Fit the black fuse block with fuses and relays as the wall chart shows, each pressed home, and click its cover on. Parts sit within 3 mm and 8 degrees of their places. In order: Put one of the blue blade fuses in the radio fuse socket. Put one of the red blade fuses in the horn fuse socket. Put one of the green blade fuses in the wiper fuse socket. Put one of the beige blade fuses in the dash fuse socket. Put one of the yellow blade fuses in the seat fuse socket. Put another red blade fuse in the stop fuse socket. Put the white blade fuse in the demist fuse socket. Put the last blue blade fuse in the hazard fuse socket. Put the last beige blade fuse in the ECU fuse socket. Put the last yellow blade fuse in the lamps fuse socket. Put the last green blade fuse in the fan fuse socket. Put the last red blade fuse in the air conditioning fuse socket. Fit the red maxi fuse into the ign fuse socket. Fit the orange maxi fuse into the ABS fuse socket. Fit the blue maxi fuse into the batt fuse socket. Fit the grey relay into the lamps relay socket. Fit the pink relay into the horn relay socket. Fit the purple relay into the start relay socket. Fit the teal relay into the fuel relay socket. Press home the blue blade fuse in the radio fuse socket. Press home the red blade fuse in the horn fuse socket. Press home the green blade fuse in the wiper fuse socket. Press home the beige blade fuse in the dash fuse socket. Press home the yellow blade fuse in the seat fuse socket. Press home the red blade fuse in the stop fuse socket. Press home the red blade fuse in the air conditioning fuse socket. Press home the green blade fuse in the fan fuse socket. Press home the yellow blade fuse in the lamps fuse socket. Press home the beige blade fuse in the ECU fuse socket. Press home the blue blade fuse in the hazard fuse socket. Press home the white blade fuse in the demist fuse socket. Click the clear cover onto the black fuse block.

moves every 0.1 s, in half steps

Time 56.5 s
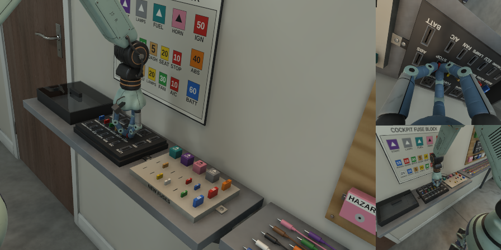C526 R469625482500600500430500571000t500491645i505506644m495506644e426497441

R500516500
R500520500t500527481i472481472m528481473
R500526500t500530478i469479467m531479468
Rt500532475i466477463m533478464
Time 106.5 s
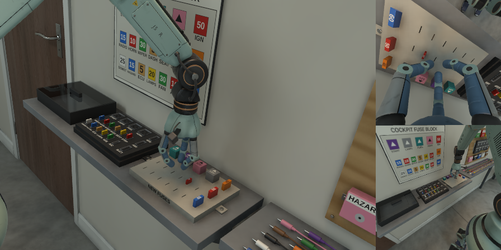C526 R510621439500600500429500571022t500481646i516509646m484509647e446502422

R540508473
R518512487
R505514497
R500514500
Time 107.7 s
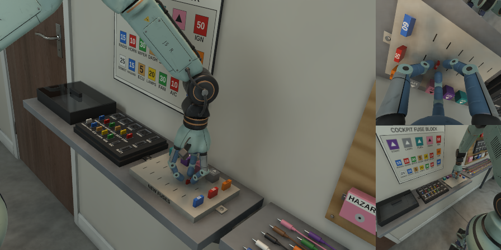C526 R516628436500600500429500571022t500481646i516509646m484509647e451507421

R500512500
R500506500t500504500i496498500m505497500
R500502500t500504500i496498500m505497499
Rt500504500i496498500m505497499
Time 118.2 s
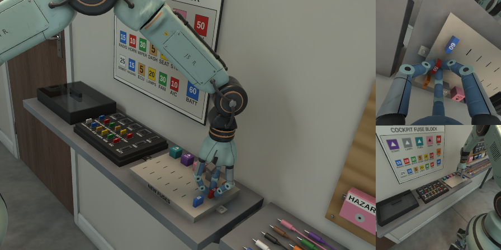C526 R531628424500600500429500571012t500483647i512507647m492506647e459515415

R500476500t500508497i491495496m509494495
R498462503t500522488i475486483m524485480
R487462520t500533478i464479466m535478461
R470470540t500534474i465479462m536477457
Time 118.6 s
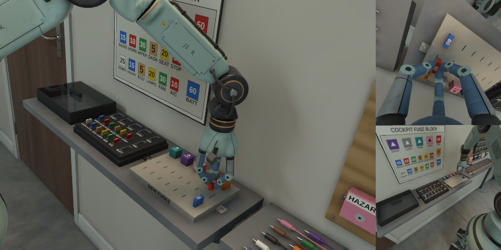C526 R530621426500600500429500571003t500485646i506504644m496505646e457511415

R456476562t500534475m536477457
R446478577t500533476
R443486585
R443494585
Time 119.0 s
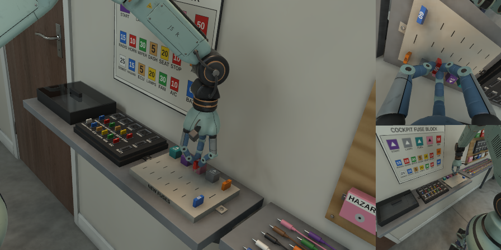C526 R519617441501600500429500571002t500487645i506505644m497505645e449505422

R444500580
R442500582
R441500583
R443500585
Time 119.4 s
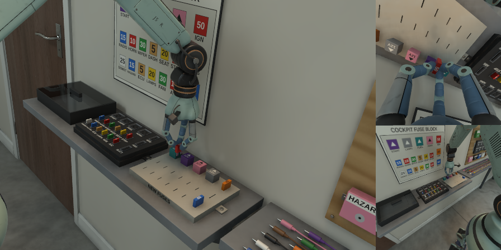C526 R506617459500600500429501571002t500487645i506505644m497505645e442502430

R442500582
R445500579
R445502579
R450504573
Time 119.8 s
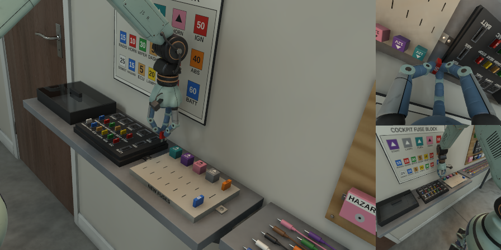C526 R494617477500600500429501571002t500487645i506505644m497505645e436502437

R461504556
R473506537
R488510518
R498514506
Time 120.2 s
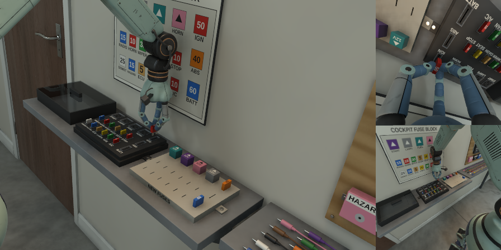C526 R488618486500600500429500571002t500487645i506505644m497505645e434503441

R500512500
R500510500
R500508500
R500506500
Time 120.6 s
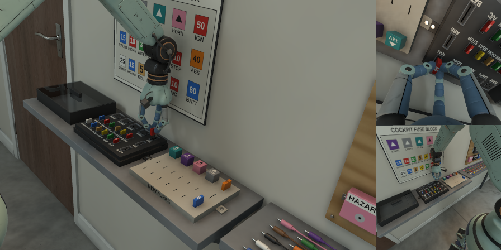C526 R488621486500600500429500571002t500487645i506505644m497505645e434504442

hold
hold
hold
R499502502
R500504503
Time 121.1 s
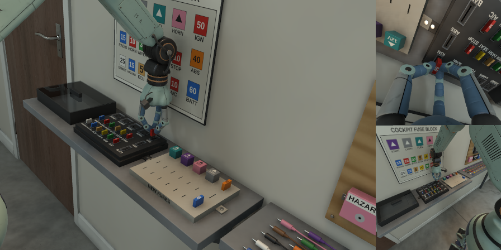C526 R487621486500600500429500571002t500487645i506505644m497505645e435504442

R500506503
R500506500
R500508500
R500508500
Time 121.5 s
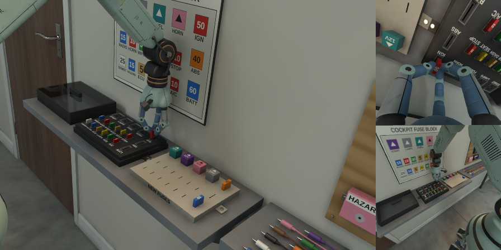C526 R488623486500600500429500571002t500487645i506505644m496505645e435505443

R500506500
Ri466479464m536477458
hold
hold
R500508500
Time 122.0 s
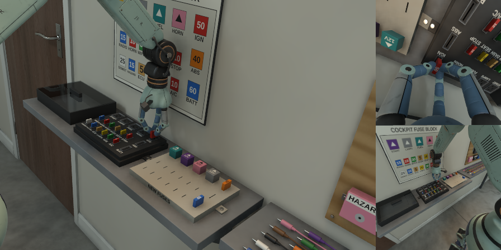C526 R488623486500600500430500571002t500487645i506505644m496505645e435505443

R500516500
R500520500
R498522499
R498526499t500532477
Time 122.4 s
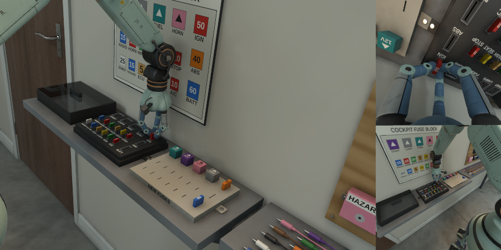C526 R488626486500600500430500571002t500487645i505505643m496505645e436506444

R500526500
hold
R499524502
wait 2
R498514499t500518490i480487485m521486482
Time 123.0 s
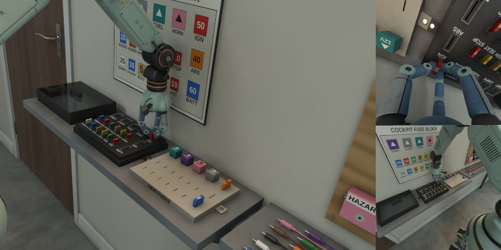C526 R488626486501600500430500571002t500487644i505505643m496505645e436506444

R498504499t500499500i499500500m501500500
R499502502t500498500i502501500m499501500
R499500502t500496500i503502500m497502500
R500498500t500493500i508504500m490505499
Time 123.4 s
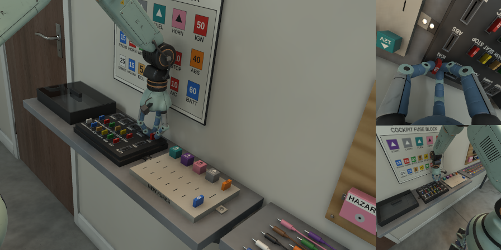C526 R487625486500600500429500571008t500484645i508507644m494507646e436506444

R500494500t500491501i509504502m489505500
R500478500i509503502m490503500
R500466500t500500501m494501501
R500470500m497500501
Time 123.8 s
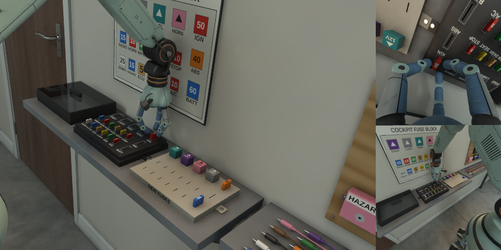C526 R487621486500600500429500571027t500476646i517510646m483511646e434504442

R502486497i502501501
R518492484m499500500
R536496465m499500500
R552496447
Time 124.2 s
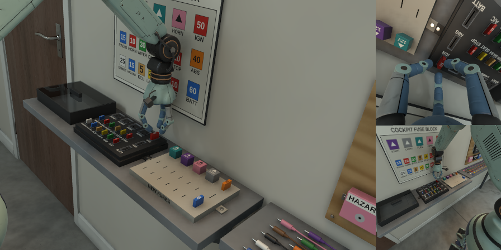C526 R491619482500600500429500571027t500478646i518511647m482511647e436503440

R564498436
R570498431
R573498428
R570498428
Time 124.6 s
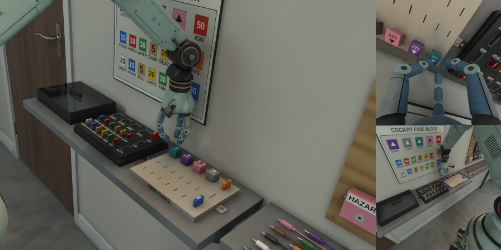C526 R506618468500600500429500571027t500478646i519511647m481511647e443505434

R572498429
R570500431
R572502429
R569502430
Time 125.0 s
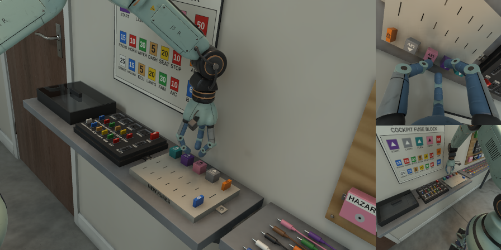C526 R521618452500600500429500571027t500478646i519511647m481511647e451510427

R568504431
R566504433
R561506439
R549506452
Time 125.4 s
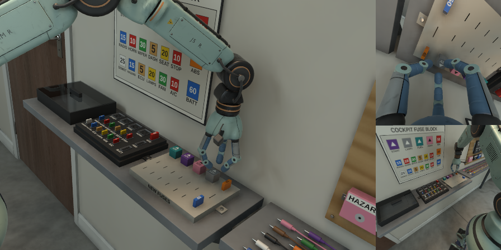C526 R536619438500600500429500571027t500478646i519511647m481511647e459517420

R533508468
R518510484
R505514497
R500514500
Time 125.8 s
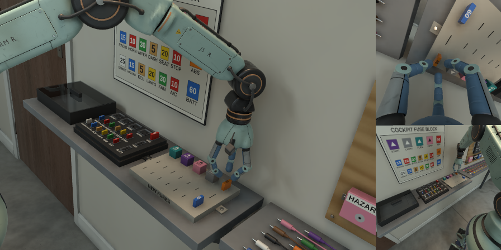C526 R540621434500600500429500571027t500478646i519511647m481511647e463522418

R499512502
hold
R500502500
hold
hold
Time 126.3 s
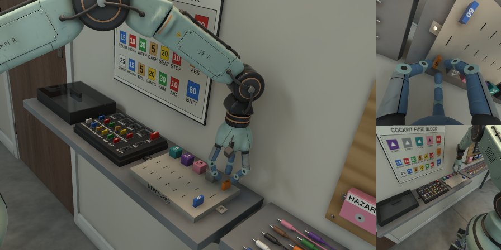C526 R540623434500600500429500571027t500478646i519511647m481511647e463522418

R500512500
R500522500
R500524500
R500518500t500504500i496497500m504497500
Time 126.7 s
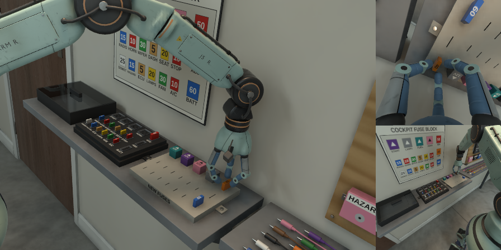C526 R540626434500600500429500571027t500478646i519511647m481511647e464524418

R498512499
R500506500t500504500i496497500m505497500
Rt500504500i495497500m505498500
Rt500504500m505498500
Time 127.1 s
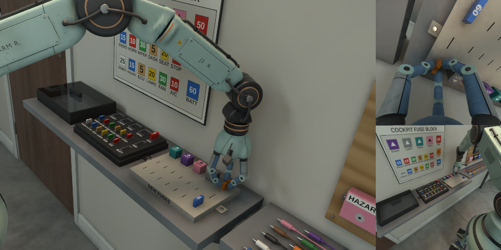C526 R540628434500600500429500571017t500483646i514508647m486508647e464525418

R500500500t500504500i495497500m505497500
Rt500499500i497498500m505497500
Ri500500499m505496499
Rm506496499
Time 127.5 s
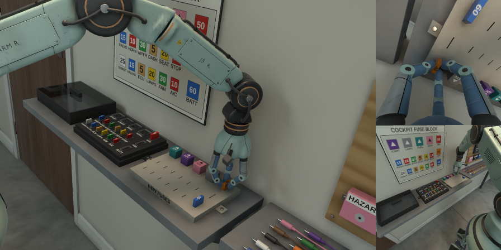C526 R540628434500600500429500571012t500483647i511507647m490506648e464525418

Rm506496499
R500498500t500507497i491495496m509494495
R500492500t500521488i474485482m524485479
R500476500t500533479i464479466m535479462
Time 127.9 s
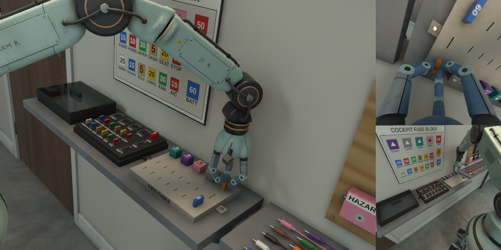C526 R540627434500600500429500571004t500484646i507505644m495504646e464524418

R500460500t500534475i465479462m536477457
R498456499t500533476
R496460502i466479463
R479474514t500531477m535477458
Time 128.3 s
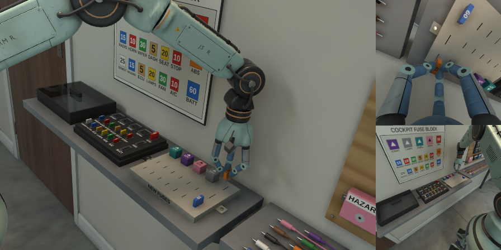C526 R540618434500600500429500571002t500487645i506505644m496505645e462520418

R459488529
R437496544
R422498553
R418500558
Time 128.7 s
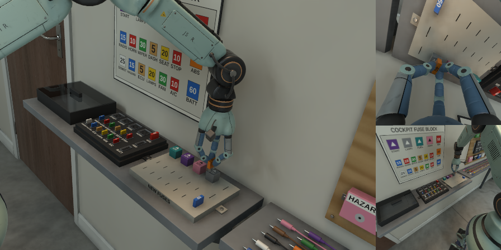C526 R527617442501600500429500571002t500487645i505505644m496505645e454511422

R418500558
R417500556
R414500557
R415500558
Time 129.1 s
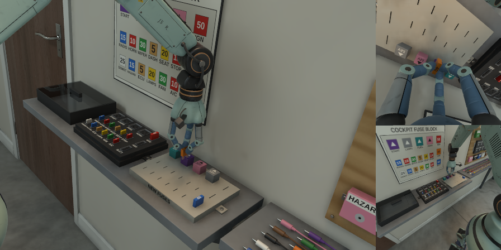C526 R510617455501600500429501571002t500487645i505505644m496505645e444503428

R417500556
R417500556
R419500556
R421502554
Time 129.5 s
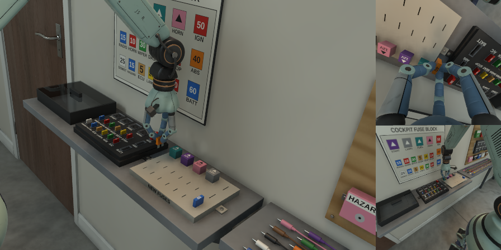C526 R491617467501600500429501571002t500487645i505505644m496505645e434497433

R427504549
R444504538
R462504526
R480508512
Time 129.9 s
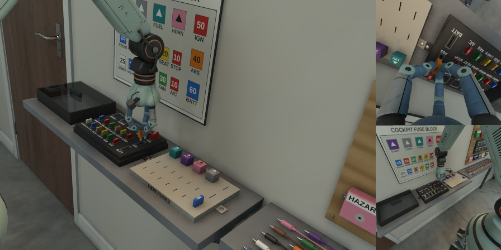C526 R479618475500600500429500571002t500487645i505505644m496505645e428495436

R495514503
R502514501
R502510501
R500508500
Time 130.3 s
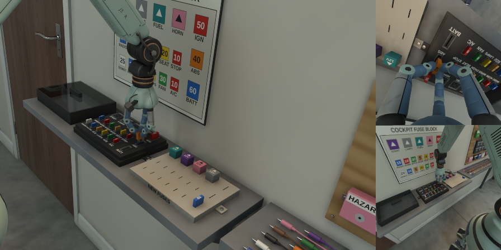C526 R478620476500600500429500571002t500487645i505505644m496505645e429497437

R500506500
R500504500
hold
hold
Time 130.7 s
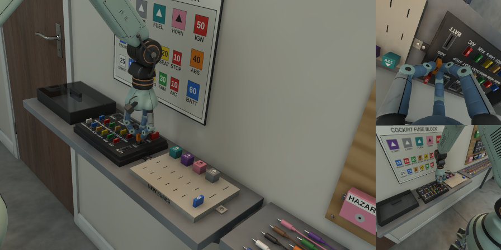C526 R478621476500600500429500571002t500487645i505505644m496505645e429497437

hold
R500502500
hold
R500504503
R500506503
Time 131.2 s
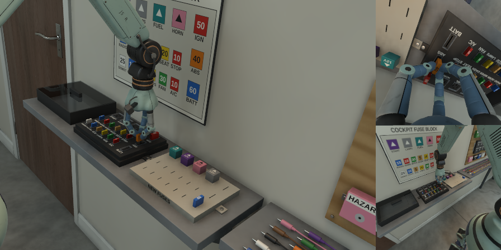C526 R478622476500600500429500571002t500487645i505505644m496505645e429497438

R500508500
R500508500
R500506500
hold
Rt500531478
hold
R500504500
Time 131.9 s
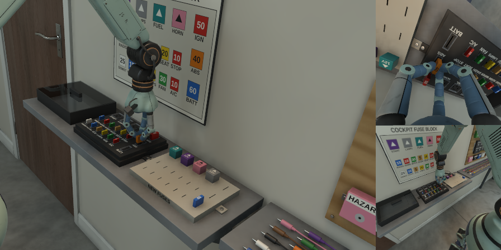C526 R478623476500600500430500571002t500487645i505505644m496505645e430498438

R500510500
R500516500
R500518500
R498522499
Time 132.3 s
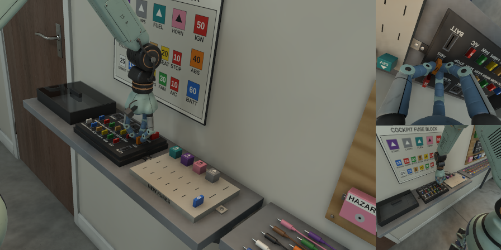C526 R478625476500600500430500571002t500487644i505505643m496505645e431499439

R498526499
R500526500
Rm535477459
R498524499i467478464
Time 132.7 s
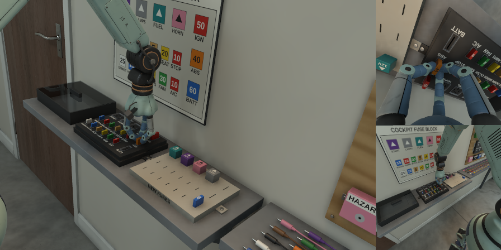C526 R478626476501600500430500571002t500487644i505506643m496505645e431499439

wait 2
R498514499t500517491i480487485m521486483
R498506499t500501500i499500500m501500500
R498502499t500498500i502501500m499501500
R498502499t500496500i503502500m497502500
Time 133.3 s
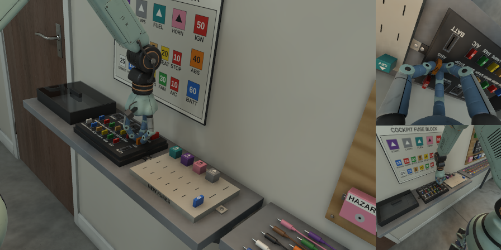C526 R478625476500600500429500571006t500485645i506507644m494507646e431499439

R500500500t500492500i508503500m490505499
R500494500t500490501i509503502m489504500
R500478500t500494501i509503502
R500464500t500500501i506502502m494501501
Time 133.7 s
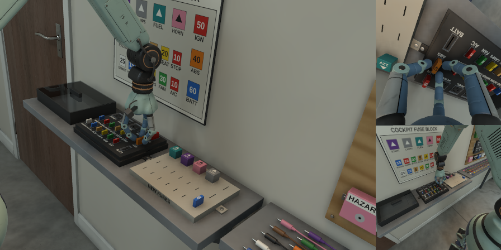C526 R478624476500600500429500571025t500476646i515510645m484511646e430498438

R500470500i504501501
R502484497
R513494480
R530496460
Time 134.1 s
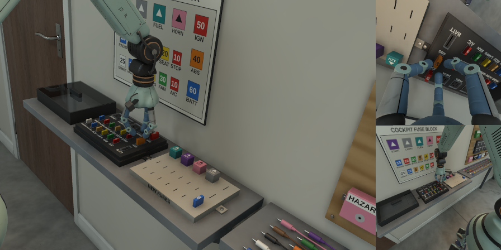C526 R479619475500600500429500571027t500478646i518511646m482511646e429496436

R544496438m499500500
R554496423
R557498415
R559498414
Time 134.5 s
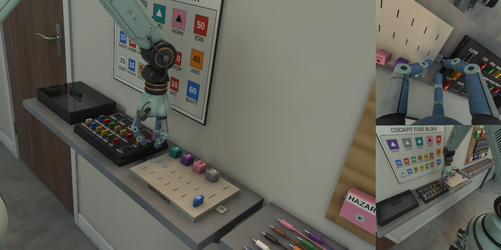C526 R490618459500600500429500571027t500478646i518511646m481511646e434496429

R558498418
R559498417
R558500418
R558502418
